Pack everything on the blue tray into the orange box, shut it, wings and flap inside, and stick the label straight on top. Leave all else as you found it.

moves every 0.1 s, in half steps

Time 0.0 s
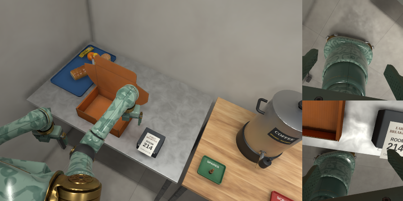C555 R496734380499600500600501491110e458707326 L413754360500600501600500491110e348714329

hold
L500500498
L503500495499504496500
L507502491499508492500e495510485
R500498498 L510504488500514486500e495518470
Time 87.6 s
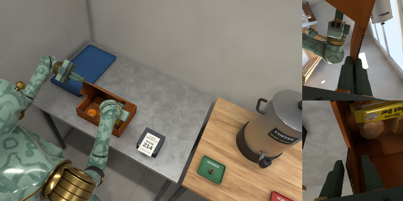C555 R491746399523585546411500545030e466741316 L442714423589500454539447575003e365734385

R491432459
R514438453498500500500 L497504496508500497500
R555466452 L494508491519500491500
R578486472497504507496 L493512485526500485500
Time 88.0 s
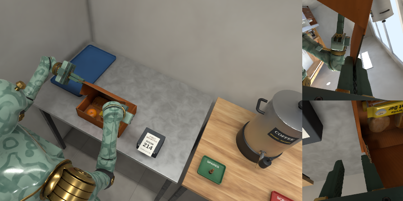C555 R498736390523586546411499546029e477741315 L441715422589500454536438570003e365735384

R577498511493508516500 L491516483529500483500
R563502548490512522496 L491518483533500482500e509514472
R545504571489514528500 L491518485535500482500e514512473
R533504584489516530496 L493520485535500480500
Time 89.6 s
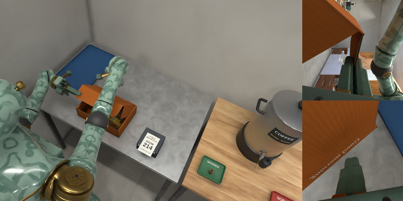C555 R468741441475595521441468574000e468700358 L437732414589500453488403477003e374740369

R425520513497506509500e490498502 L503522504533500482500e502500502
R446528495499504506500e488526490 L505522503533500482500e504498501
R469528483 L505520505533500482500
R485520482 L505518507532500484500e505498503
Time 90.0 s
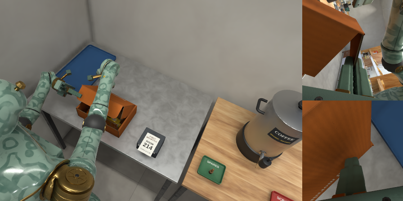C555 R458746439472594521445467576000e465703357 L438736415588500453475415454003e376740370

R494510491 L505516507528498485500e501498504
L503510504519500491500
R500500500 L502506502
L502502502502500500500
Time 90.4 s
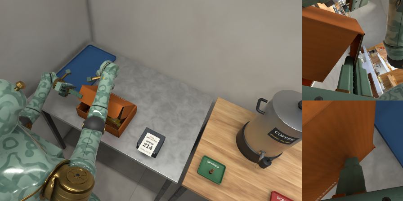C555 R457747439472594521445467576000e465706356 L438738416588500453471422445003e376740370

hold
hold
hold
hold
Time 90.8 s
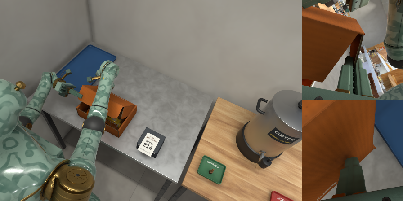C555 R457747439472594521445467576000e465706356 L438738416588500453471422444003e376739371

R502500500
hold
hold
hold
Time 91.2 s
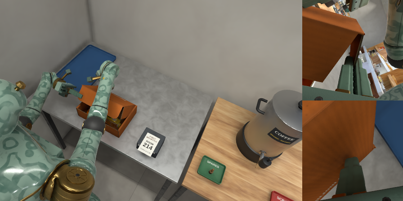C555 R457747439472594521444467576000e465706356 L438738416588500453471422444003e376739371

L494482499500500500511
R502500500 L486464498500500500525
L474452503
R500500500 L463450510502498500493e472500513
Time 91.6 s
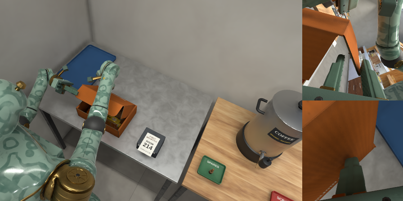C555 R458747439472594521445467576000e465706356 L434730416589501454471422444024e372740371

R500502500500502500500 L455450520505496503500e467498520
L453450522508494509487e462496525
L474442513515490514500e477496518
L501434496521486515495e499496508
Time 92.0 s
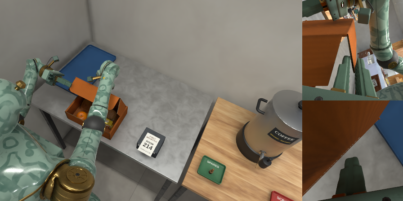C555 R458747439472594521445467577000e465705356 L427719420591512460483424437007e366740375

L537450477521486515495e529500491
L563478465519488513500e556502472
L574498459516488511500e571504453
L572512457514490508500
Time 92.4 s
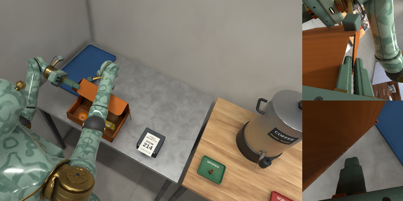C555 R458748439472594520445467577000e465705356 L440715413592527471497431428005e375740371

L547522467509494505490
R500498498 L519530480e503508469
R497500496 L500536488
R497502494 L494538487
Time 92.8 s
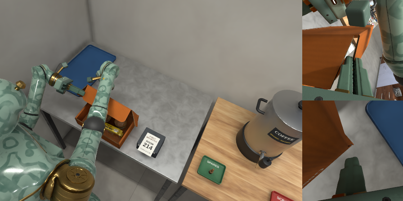C555 R457748438472594521445467577000e465706356 L444722409592528473499432426003e379741362

R499504494 L496538487e487510474
R499504492 L496542489e478510479
R495504493 L497544492e483508483
R495504493 L497544496e485508486
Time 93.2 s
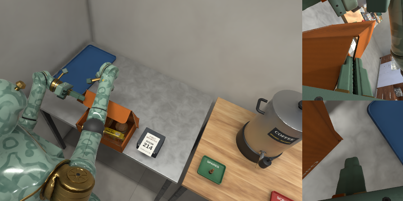C555 R457749437472594521445467577000e464708354 L444730407593527473498432426003e376743357

R497506492 L500550498e482508491
R497508494 L500566502503500508500e486506488
R503502504 L503502504500500500500e500500500
hold
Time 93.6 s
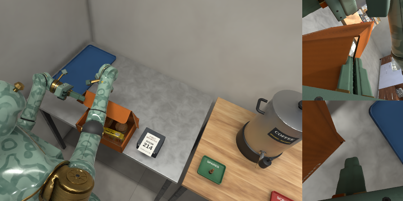C555 R457749436472594521445466577000e464709354 L444730407594524474496435424003e374744357

R503498506 L500502502498500502500e502500500
hold
hold
L500506500502502500500
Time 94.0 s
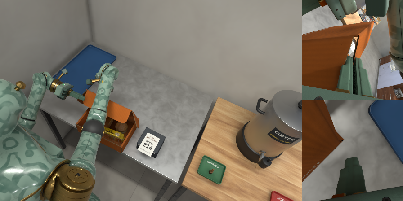C555 R457749436472594521445467577000e464709354 L444729407593524474497433426003e374744357

L500502500
hold
L500500500
L500498500
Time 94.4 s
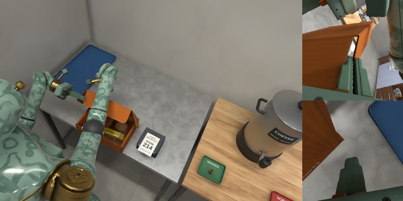C555 R457749436472594521445467577000e464709354 L444729407593525473497432426003e373744358

R508492501502498498500
R524476500503492491500
R542460499505484485500
R559448498509478480500
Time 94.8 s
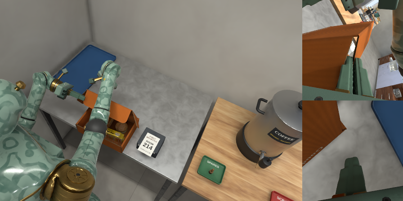C555 R464743437478595522436469570000e467708354 L444729407593525473497432427003e373744358

R568442494508474478500
R567446488508474478500
R568450484508474478500
R568456480506472477500
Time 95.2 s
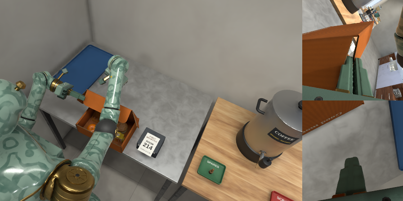C555 R479731434489596526419476554000e477707354 L444729407593525473497432427003e373744358

R567460476504472477500 L500500498506502499532
R566464470504472479500e544502486
R566468468504472479500e540506483 L500506500504500499500
R566476470502472477500
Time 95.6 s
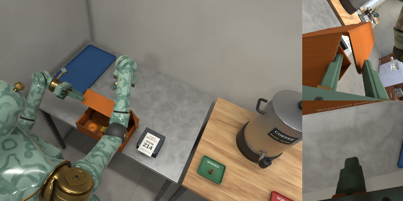C555 R493723428500596529407489534000e488707351 L444727407593524474495434425033e374743358

R567478468502472477510 L492514510
R568478462502472477507 L468508516
R567482456500472480513 L448504517501502506500e457504520
R569484451500472480500 L439508511508506509500
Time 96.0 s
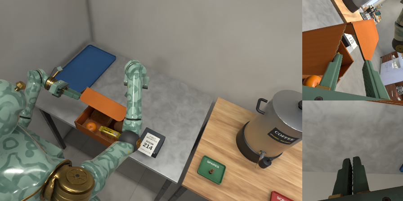C555 R509719419509594532401505513015e502708343 L436728409592527473496435424035e368744360

R570488445500472480527 L449508497514512512500
R572492437499474480500e549512445 L466516482521518517500
R563496440497478484509e534516451 L481524475523520518500
R545502456498482490500 L485528474523518518500
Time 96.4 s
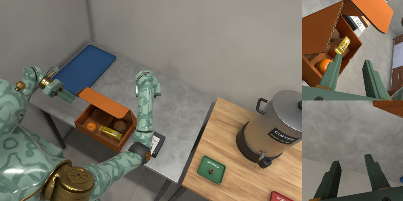C555 R524717407515593535402518494040e512711332 L430732405584543467494448415035e358744365

R528502473499490494500 L483528474523518518500
R512500486 L483528474524520520500e479496510
L484530476524520520500e483494509
L484528478524520520500e481496509
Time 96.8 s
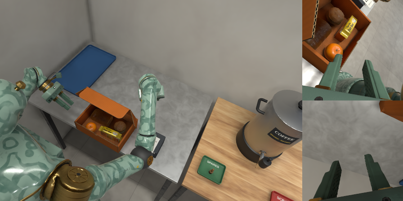C555 R526718404516592535402520491040e515712328 L426739400571561465488462408035e354743366

L484526478523518518500
L486522480521516515500
L489516486514510512500
hold
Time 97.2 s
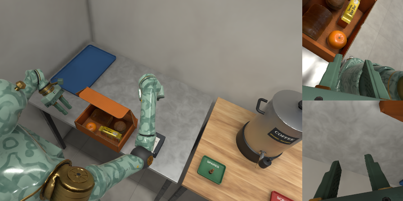C555 R526718404516592535402520491040e515712328 L424743396561572468482473405035e350742368

L498500498500502502500
hold
hold
hold
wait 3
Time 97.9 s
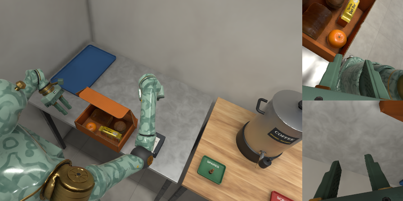C555 R526718405516592535402520491040e515712328 L424743396561573467482473406035e350742368

L513514492509508503500e508502499
L525528481519518507500e514502500
L533534478524522508500
L535538478524524510500
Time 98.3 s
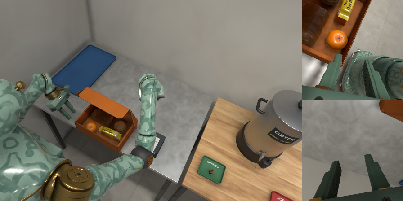C555 R526718405516592535402520491040e515712328 L429749393552580470470484406035e353743368

L534540476524524510500e529502493
L533538478526522510500e523502494
L531544480524522508500e531506478
L527550481520520509497e535508466
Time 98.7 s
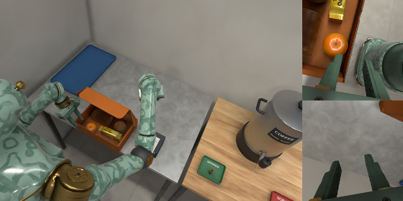C555 R526718405516592535402520491040e515712328 L437759388541588477455498411034e360744365

L518550489513512506500e522508462
L508548497506504501500e508508466
L500546502e499506474
L500538502e497504482
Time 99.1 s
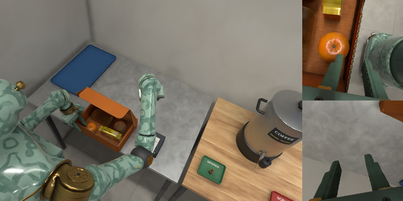C555 R526718405516592535402520491040e515712328 L439770388539590479451501413032e363745358

L500520500
L500506500502500500497
hold
L498500500500500500495
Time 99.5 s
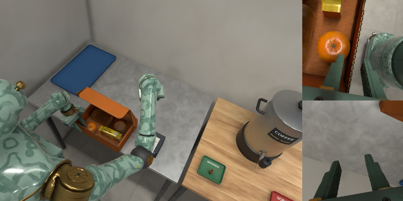C555 R526718405516592535402520491040e515712328 L439772388539590480451502413024e363745357

hold
L500498498500500500495
L500498498
L500500500500500500495
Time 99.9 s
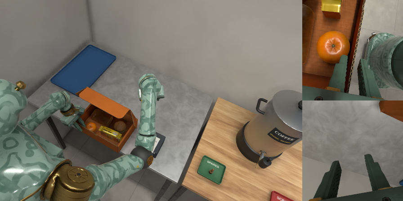C555 R526718405516592535402520491040e515712328 L439771388539590480451501413014e363745357

hold
L500498500500500500496
hold
L500500498500500500497
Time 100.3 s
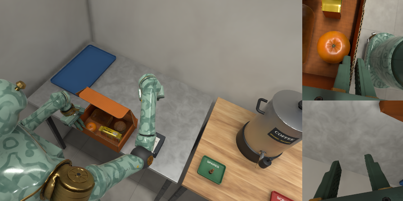C555 R526718405516592535402520491040e515712328 L439771388539590480451501413003e363745357

hold
L498500498500500500497
hold
hold
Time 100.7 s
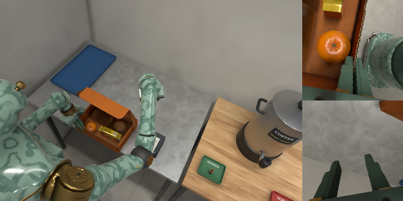C555 R526718405516592535402520491040e515712328 L439771388539590480452501413003e363745357

L500500500500502500504
hold
hold
hold
hold
